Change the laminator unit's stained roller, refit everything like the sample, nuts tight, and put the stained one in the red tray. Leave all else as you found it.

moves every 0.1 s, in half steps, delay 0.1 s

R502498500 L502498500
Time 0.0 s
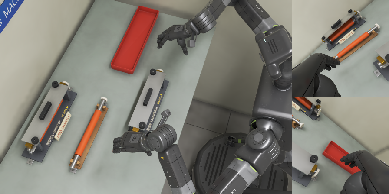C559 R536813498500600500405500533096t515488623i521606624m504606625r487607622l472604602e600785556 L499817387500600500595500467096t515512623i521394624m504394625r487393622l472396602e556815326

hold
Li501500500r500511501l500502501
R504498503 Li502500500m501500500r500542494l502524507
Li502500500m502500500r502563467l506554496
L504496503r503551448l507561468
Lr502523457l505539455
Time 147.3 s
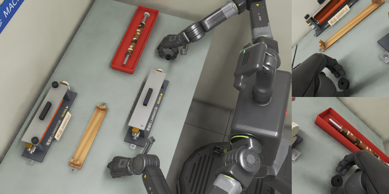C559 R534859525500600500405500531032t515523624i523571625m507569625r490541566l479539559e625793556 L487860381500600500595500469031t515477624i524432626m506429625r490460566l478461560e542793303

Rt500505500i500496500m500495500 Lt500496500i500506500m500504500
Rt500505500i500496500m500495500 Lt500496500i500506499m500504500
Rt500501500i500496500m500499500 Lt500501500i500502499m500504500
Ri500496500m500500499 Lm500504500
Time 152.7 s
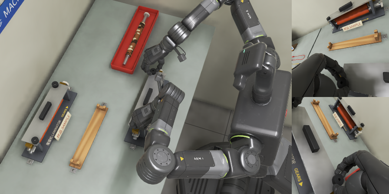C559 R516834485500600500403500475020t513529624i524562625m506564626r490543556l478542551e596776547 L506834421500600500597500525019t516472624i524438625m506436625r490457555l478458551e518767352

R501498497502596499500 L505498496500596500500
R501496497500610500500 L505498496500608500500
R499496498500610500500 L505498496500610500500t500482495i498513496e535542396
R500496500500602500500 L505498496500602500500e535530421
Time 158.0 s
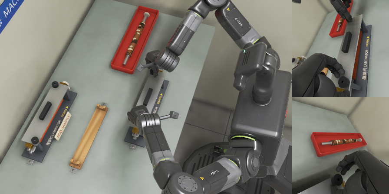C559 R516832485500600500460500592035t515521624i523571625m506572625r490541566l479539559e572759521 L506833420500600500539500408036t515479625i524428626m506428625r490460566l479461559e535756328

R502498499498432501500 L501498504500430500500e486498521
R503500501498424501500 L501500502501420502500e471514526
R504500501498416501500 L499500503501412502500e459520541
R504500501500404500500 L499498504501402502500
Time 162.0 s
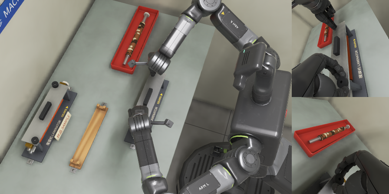C559 R516834485500600500505500600020t515530624i524564625m506566626r490541557l478541551e566763516 L506834420499600500496500400021t516471624i524435626m506434625r490459557l478459551e526783321

R503496503502610499500t499505499i500499500m500495498r500502499 L501496497499612498500r500499501
R503496503500616500500t499504499r500501500l500500501 L502496499499618498500t498497499r500500502l501500502
R505498503500616500500t500507498i500497499m500494497 L502496499499618498500t499497499i499505499m500506498e454516595
R504496501500616500500i499498499m500494498 L502496499499618498500t500495499m500507498
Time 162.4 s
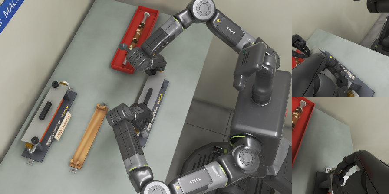C559 R515834486500600500573500568022t515529624i524564625m507566626r490543556l478542551e560764507 L506834420499600500428499431022t514470624i524435626m506432626r490458558l478459553e518790333

R506496500500616500500 L502496499499620498500t500493498i499506498m500508497r500500499l500500499e466500608
R506496500500616500500t501510497i499497499m499492497 L502496499497620499500t501492498r500499498
R506496500500616500500t501516495i499493498m499490496 L501496502498618501500l500500498e484476600
R506496498500616500500t502518495m499489496 L501496502498616501500t501494498i499503499m500505498e498442591
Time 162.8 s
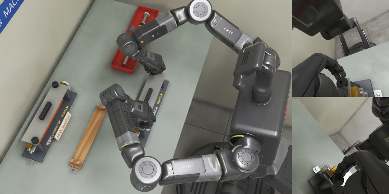C559 R516834486500600500600500493021t515529624i523564625m506566626r490543557l478542552e559769510 L505834420500600501400500507021t515471624i524437625m506434625r490457557l478459552e511790353

R506496498500616500500t502519494i499493498l500500499 L501496502498616501500t500492498i499503499m500506498e512418580
R506496498498606501500 L503496501498606501500t500489497i499505499m500507498e521414569
R503496497498590501500t501517495e552500561 L502498499500590500500t500488497i499506499e516438547
R503496497500570500500t501516496i499495499r499501499e542508551 L502498499500570500500t499488497r500500499
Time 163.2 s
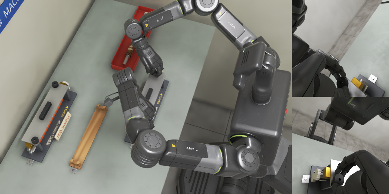C559 R516834486500600500566500425020t515529624i523563625m506565626r490543557l478542551e567769522 L505834420499600500433500575020t516471624i524436625m506434625r490457557l478459551e512776369

R503498497500550500500t500514496m500490496e531518542 L502498499499552498500t499489497i499504499
R501498497500528500500t500513496i499496499m500492496 L502498499500528500500t499491498i500503499m500504498
Rt500510497i500498499m500493497 Lt498493498i500502499
Rt501508498i500499500m500494498 Lt498494499m500503499
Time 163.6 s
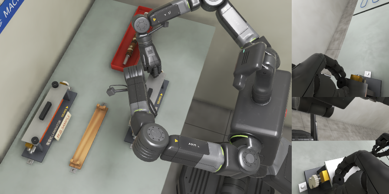C559 R517834486501600500540499409020t515529624i523563625m506565626r489543556l478542551e574770531 L505834420499600500459500591021t516471624i524437625m506434625r490457556l478459551e514772372

Rt501509498i500498500m500493498 Lt498495499i499501500r500500501l500500501
Rt501513497i499496499m500492497 Lt498493498i499502499
Rt500507498i499497499m500495498 Lt499496499i500501500m500502499
R501496497501496502500t500501500i500500499m500499500 L501496497500496500500t500499500i500501500m500501500r500500499l500500499
R501494497501490502500t500499500i500501500m500501500 L501496497500492500500t500501500i500499500m500499500
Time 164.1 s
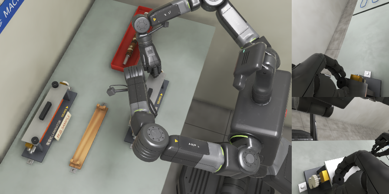C559 R517834486500600500541499409021t515529624i523564625m507566626r489543556l478542551e574770531 L505834420499600500459500591022t515472624i524436625m506434625r490457557l478459552e514772372

R502492499500486500500t500498500i500502500m500502500 L503494497500486500500t500502500i500499500m500498500
R502494499500466500500i500503500m500502499 L503494497500464500500t500502500i500498500m500498500e499502496
R502494499502426499500t500498500i500503500m500503500 L503494497502426499500t500503500i500497500m500497500e497504484
R499496498502396499500t500495500i500505500m500505500r500499502l500499501 L501494497502396499500t500505500i500494500m500496500r500502502l500500502
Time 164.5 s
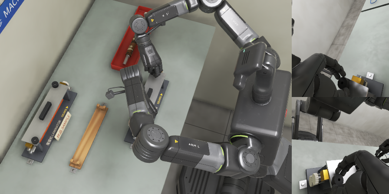C559 R517834486500600500557500418026t515526624i524567625m507568626r489543556l478542551e572771529 L506834420500600500443500582026t515474625i524434625m506432626r490457556l478459551e514773372

R497494497500382500500t500496500r500498506l501498505 L501496496502384499500t500504500r500502506l501501503e499504452
R499494496500380500500m500502499r500499504l501499504 L503496495500382500500r500500505l501502506
R501494497502382499500t500499500r500498506l501498504 L505492496500382500500r500501503l501501503
R501494497503382501500r500499504l501498503e479488454 L506494498502382499500i500499500r500500502e508522403
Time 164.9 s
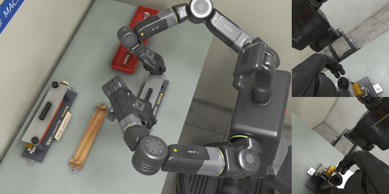C559 R516833486500600499599500485034t515522624i524571625m507572625r490542561l478540555e561773517 L505833420500600500401500515035t515478625i524429625m506428626r490459561l478460555e514773362

R501496497500380500500i500501500r501498503 L504496499502382499500r500500502l500500502e516526394
R501496497500382500500r500500502l501500502e504462473 L504498499500382500500r500500502
R502498499500382500500r500500502e513454483 L504496501501382502500r500500502
R502496499501384502500 L505496503501384502500r500500502l500500502
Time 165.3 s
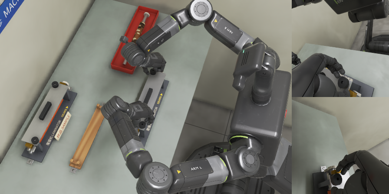C559 R516833485500600499578500563035t515522624i524572625m507572625r490540565l479538558e559769510 L506833420500600499422500437035t515478625i524428625m506428626r490459563l478461557e517776342

R502498499500386500500l500501501e532454508 L507498502503386501500r500500502
R502498499500392500500 L505498503503392501500
R503498501502404499500e538468525 L503496503503402501500l501500501e549442471
R504498501500414500500l500500501 L504496505500412500500
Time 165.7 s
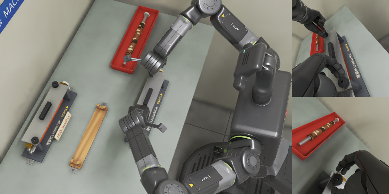C559 R516833485500600500510500599035t515522624i524572625m507572625r490540566l479539559e565760511 L506833420500600500489500401035t515478625i524428625m506428626r490459565l478461559e527771326

R504498501500422500500 L504498505500422500500e547402527
R504498501500434500500e528510548 L504498505500434500500
R502498499500442500500 L503496501500442500500e537424542
R502500499498446501500 L503498501500444500500e521458531
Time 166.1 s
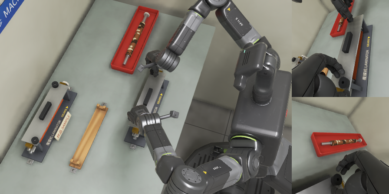C559 R516833485500600501459500591035t515522624i524572625m507572625r490540566l479539560e572758519 L506833420500600500540500408035t515478625i524428625m506428626r490459566l479461560e537752330

R502496499498444501500 L503498501500442500500e507480521
R504498499498436501500 L503498501500434500500e492494520
R504498501500428500500 L501498502501426502500e475510521
R504500501500420500500 L499498504501418502500e460520532
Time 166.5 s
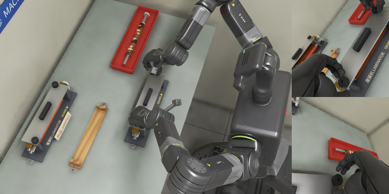C559 R516833485500600500425500566035t515522624i524572625m507572625r490540566l479539560e579761528 L507833420500600499575499434035t515478625i524428625m506428626r490459566l479461560e539747335

R504502501500408500500 L499500503500406500500e447528551
R504502501498398501500 L499500503502396499500e448522572
R503500501498400501500 L499500503500398500500
R503500501499412503500 L501502502500410500500
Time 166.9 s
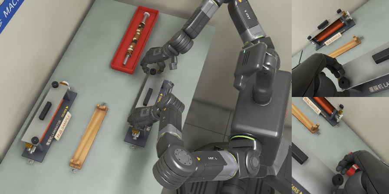C559 R516833485501600500400501506035t515522624i524572625m507572625r490540566l479539560e590767541 L506833421500600501600500494035t515478625i524428625m506428626r490459566l479461560e530751344

R503500501499432503500e526528523 L502502499500432500500
R502500499498452501500 L501502497500452500500
R501498497500474500500 L501500496500474500500
L501500497500490500500
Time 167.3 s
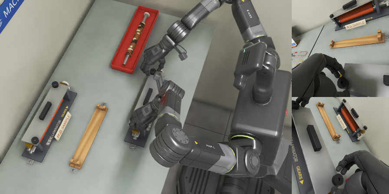C559 R517834485500600500407500463035t515522624i524572625m507572625r490540566l479539560e597774546 L506834421500600500593500537035t515478625i524428625m506428626r490459566l479461560e527750359

hold
R502498499500500500500 L501498497
hold
hold
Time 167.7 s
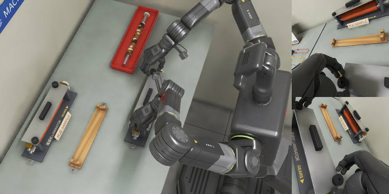C559 R517834485500600500408500461035t515522624i524572625m507572625r490540566l479539560e597774547 L506834421500600500592500539035t515478625i524428625m506428626r490459566l479461560e527749361

R501500497500502500500t500505500i500497500m500496500 L501500497500504500500t500494500i500505500m500506500
R501502497500506500500 L501500497500506500500
R501502497500508500500i500496500m500496500 L501500497500508500500i500505500m500506500
R501500497502510499500t500504500i500497500m500496500 L502500499500510500500t500495499m500503499
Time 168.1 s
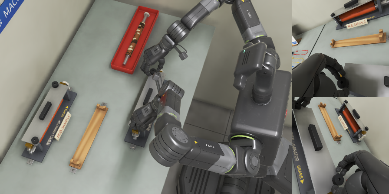C559 R517834485500600500407500464028t515526624i524569625m507569625r490540566l479539560e597774547 L506834421500600500593500536026t515474625i524433625m506433626r490459566l479461560e527750360

R501498497502516499500i500497500m500496500 L502500499500514500500t502480494i499509498m500509496r500500498l500500498
R501498497500524500500i500497500m500501500 L502498499500524500500t503467487i498515495m499516493r500500497
R501498497500550500500t502518494i499493498m499492497r500500499l500500499 L501498497500550500500t503465485i497516494m499518492l500500497e505508450
R501496497500574500500t504535485i498485495m499483493r500500497l501500497 L501496497500576500500t501472489i498512496m500515494r500500497
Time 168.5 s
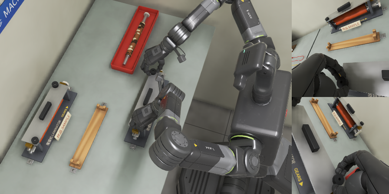C559 R517834485500600500403500478023t515528624i524566625m507568625r490540566l478539560e596773546 L506834421500600500597500522019t517469624i524437625m505435625r490459563l479461558e527750357

R499494496502592499500t506540479i497481493m499478490 L503494495502594499500t500481494i499507498m501511496r500500497l501499498
R497494497502604499500t505536482i497482493m499480491r500500497l501501497 L503496495502602499500m501510497l501499498e502566379
R497494497501606502500t504533485i498483494m498481492r500500497l501500497 L503496497501604502500t499484495i499506498m500509497r500500497l501499498
R497494499501598502500t504529487i498486495m498484493l501500498 L501496497501596502500t498488497i499504499m500507498l500500498
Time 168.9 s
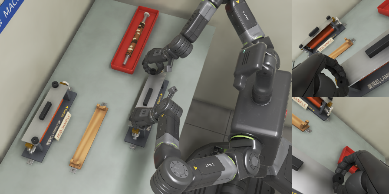C559 R516834485501600500409501542019t515532624i523564624m507566625r490540562l479540556e587766538 L506834421501600500591499458019t517470624i524436625m506435625r491459560l479460555e528758338

R498494501500588500500t503525490i499489497m500487495r500500497l500500498 L501496497502588499500t498492498i499503499m500506498r499499497l500500498
R498496501500582500500t502518494i499493498m501491497l500500498 L501496497502582499500t498494498i499502499m500505498l500500498
R501496502500582500500t502513496i499495499m501493498r500501497l500500498 L501496497502582499500t497495498e496560463
R501496502500580500500t502510497i499497499m500494498r500501497l500501498 L502496499502580499500t497496499i500502500m500504499r500499499l500499499e482576478
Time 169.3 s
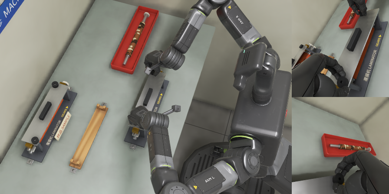C559 R516834485500600500450500587020t514531624i524564625m506566625r490540559l479540553e574762525 L506834420500600499550500413021t516470624i524435625m506434626r490459557l479459552e530769324

R501496502499582498500t502507498i499499499m500495498 L502496499500582500500t498491497i499504499m500508497e472590490
R501496502499588498500t501506499i499499500m500496499r500501499e460504448 L501496497500588500500t499484495i499507498m500510496
R501496502500594500500t501510497i499496499m500493497r500502499l500501499e463502447 L501498497499594498500t499482495i499508498m500511496r500499500
R503496501500604500500t502518494i499493498m500490496 L501496497499604498500t499484495m500512495r500499499
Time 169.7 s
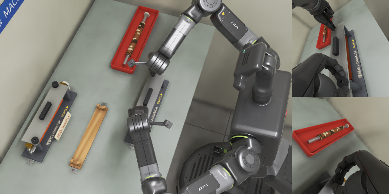C559 R516834485500600500508500600022t515529624i523565625m506566625r490541557l478541552e566762515 L506834420499600499493499400020t516470624i524435625m506434626r490458557l478458552e526784322

R503496503500612500500t503520494i499492498m499489496 L502496499501612497500t499484495i498509498l500500499
R503496503500616500500i499491498m499489496 L500496500501618497500t499486496i498508498m499511496
R503496503502616499500e479526488 L500496500499620498500t499489496i499506498m499509496e454514597
R505496503500616500500t502518494 L502496499498620501500t498491497i499505498m500508497
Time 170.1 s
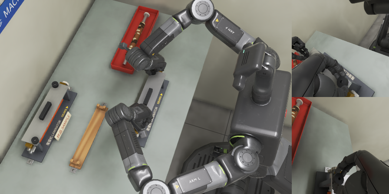C559 R516834486500600500576500565020t515530624i524564625m506566625r490543556l478541551e559766509 L506834420499600500425500434020t516469624i524435625m506433626r490457556l478458551e517790334

R505496503500616500500t502516495i499494498m500491497 L502496499497618499500t498493498i499504499e468500607
R507496502500616500500t501513496i499495498m500493497 L501496502497618499500t499491498i499505499m500510497
R506496500500616500500t501510497i499497499m500494498 L501496502497618499500i499504499e490468596
R506496500500618500500t501509498m500495498 L503496501500618500500e502434588
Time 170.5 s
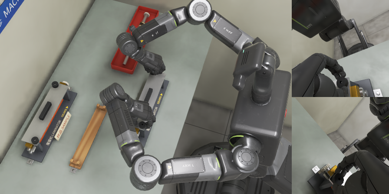C559 R516834486500600501599500489020t515530624i524564625m506566625r490543556l478541551e559770511 L505834420500600500401500511020t514470624i524436625m506434626r490457556l478458551e511790354

R506496500500614500500t501511497m500494498e545492559 L503496501500614500500t501489497m500509497e513414578
R506496498500602500500t502512497i499496499 L503496501500604500500t501491498i500502500m500507498e519424563
R506498498501588502500t502513497e550502562 L503496501498588501500t500493498i500501500m500505498e520444548
R505498496499566503500m500493497 L502498499500566500500t499494498
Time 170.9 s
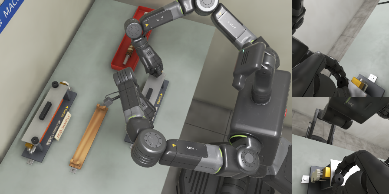C559 R516834486501600501564500424021t514529624i523564625m506566625r490543556l478541551e567769522 L505834420500600500436500577021t515471624i524436625m506434626r490457556l478458551e512776369

R505498496498546501500t502512497 L502500499500546500500t499495499i500500499m500504499r500500501l501500501
R503498497500524500500 L501498497500524500500t499496499i500499500m500503499r500501502l501500502
Rt503511497i500497499m500494498 L501498497500508500500t499495499i500501500m500505498l501501502
Rt503510497 Lt499491498i500503500m500506498l500500501
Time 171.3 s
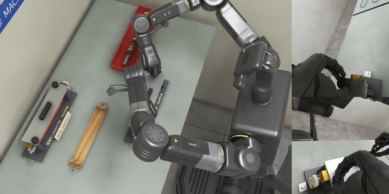C559 R516834486501600500540499408021t514529624i523564625m506566625r490543556l478541551e574770530 L505834420500600500460500592022t515472624i524435625m506434626r490458557l479459552e514773372

Ri500498499m500495498 Lt499490497i499504499m500506497r499499499l500500499
Rt502509498 Lm500507498
R504496499500498500500t501505499i500499500m500498499 L501498497500498500500t500495499i500501500m500503499r500500499
R504496499500494500500t500500501i500500501m500500501 L501496497500496500500t500501500i500499500m500500501r501501501l500500501e503494501
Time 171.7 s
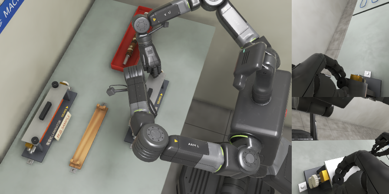C559 R516834486501600500540500408021t514529624i524564624m506566625r490543556l478541551e574770530 L505834420500600500460500591021t515471624i523437625m506435626r490457557l478459552e514773372

R503494497500490500500t500499500i500501500m500501500 L501494497500490500500t500502500i500498500m500499500
R501494497501484502500t500499500i500502500m500502500 L504494499500484500500t500502500i500497500m500498500
R502496499501458502500t500498499i500503499m500502499 L504496499500458500500t500502500i500497500m500498499
R500496500500418500500t500497500i500504500m500503500 L501494497501420502500t500503500i500496500m500496500e498506480
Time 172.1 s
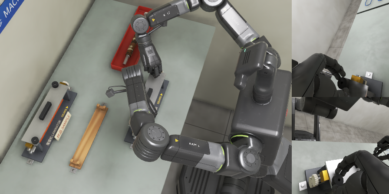C559 R517834486500600500549500413025t514527625i524566625m506568626r490543556l478541551e573770529 L505834420500600500451500587026t515474624i524434625m506433626r491458558l478459553e514772372

R497494499500392500500t501495500i500505501m500504500r500499504l501498502 L501494496501392502500t500504500i500495500m500495500r500500502l500500502
R497494497500382500500l501498505 L500494494502382499500r499500504e502500442
R499492496502382499500r500497504l500498505 L503494495502382499500r499501504l501502503
R503494495502382499500i500501500r500499505e470490440 L506492498502382499500r499500503l501502504
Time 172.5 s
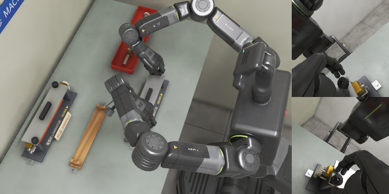C559 R516833486500600499595500469034t515522625i524571626m507572626r490542560l479539554e562773519 L505833420500600500405500531034t515478624i524429625m506428626r490458561l478459555e514773365

R501494497500382500500r500499505l500500502 L508494497500384500500r500500502l500501502e507526401
R502496499500382500500r500501503l501500502 L506496498500382500500r500500502l500500502e515532392
R499496498501382502500r500500502 L504498499501382502500r500500502l500500502
R501498497501382502500l500500502 L504498501503382501500e540494405
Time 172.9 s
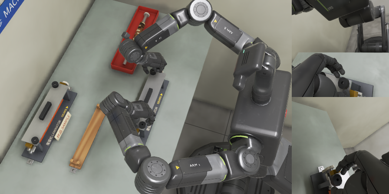C559 R516833486500600500587500549035t515522625i524572626m506572626r490541565l479539558e558770510 L506833420500600499413500451035t515478624i524429625m506428626r490459564l478461558e516776346

R502498499500382500500e523456501 L505496503503382501500r500501501e552474414
R502498499500382500500 L506496504501382502500r500501501
R504496499500392500500 L506496504501392502500e554446453
R504498501500406500500e535482535 L504498505503406501500
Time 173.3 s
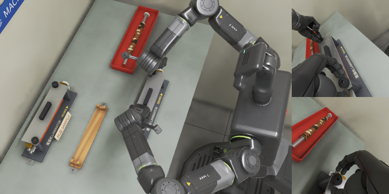C559 R516833485500600500522500597035t515522625i524572626m506572626r491540566l478539559e563762511 L506833420500600499478499403035t515478624i524429625m506428626r490460565l478461559e525772328

R503498501500416500500 L503498503503416501500
R502498499500426500500 L503498503500426500500e548404531
R502498499500438500500 L503496503500438500500e544408544
R503498501500446500500e526512542 L503496501500444500500e530436541
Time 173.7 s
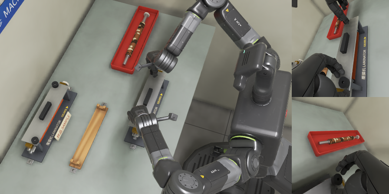C559 R516833485501600500466500594035t515522625i524572626m506572626r491540566l478539559e570759519 L506833420500600500533500406035t515478624i524429625m506428626r490460566l478461559e535756328

R503498501498448501500 L503498501500446500500e518462528
R504500499498444501500 L503498501500442500500e504482524
R504500499500436500500 L501498502500434500500e488498521
R504498499501428502500 L501498502500426500500e473512521
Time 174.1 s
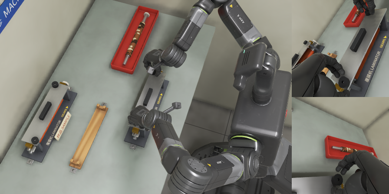C559 R516833485501600500432500573035t515522625i524572626m506572626r491540566l478539559e576762527 L506833420500600500567500426035t515478624i524429625m506428626r490460566l478461559e540747335

R504498501498422501500 L499498503501418502500e460522532
R504502501498408501500 L499500503501406502500e448528553
R503500503500398500500 L499500503500398500500e450520578
R503500503500402500500 L501502502500400500500
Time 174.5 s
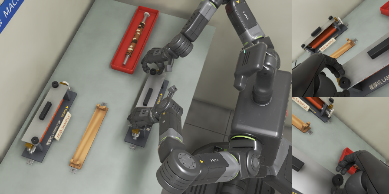C559 R516833485501600500402501522035t515522625i524572626m506572626r491540566l478539559e587767539 L506833421500600500597500477035t515478624i524429625m506428626r490460566l478461559e532750341

R503500501498414501500 L503502501500412500500
R502500499499434503500 L502500499500432500500
R502500499499454503500 L501502497500454500500
R501500497500476500500 L501502497500476500500
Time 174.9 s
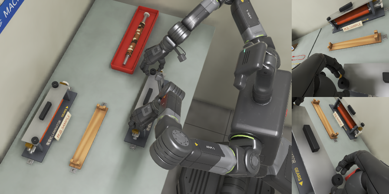C559 R517834485500600500405500468035t515522625i524572626m506572626r491540566l478539559e596775547 L506833421500600500595500532035t515478624i524429625m506428626r490460566l478461559e528750357

R501500497500492500500
L501498497
hold
Rt500501500i500499500m500499500 Lm500502499
